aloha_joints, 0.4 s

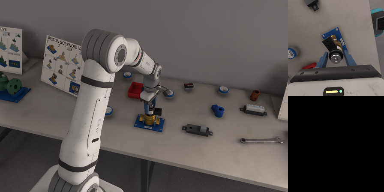R joints 4 28 107 0 45 -84, 567 -31 119, 0 0 -100, -98 18 0, 52. Torso joints 537. Base. Camera -113 -298 849, 68 30 -67, 41 -91 1
[0.063, 0.487, 1.874, 0.005, 0.782, -1.461, 0.48, 0.537, 0.000, 0.000, 0.000]

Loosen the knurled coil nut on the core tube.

[0.063, 0.468, 1.864, 0.004, 0.811, -1.454, 0.48, 0.537, 0.000, 0.000, 0.000]
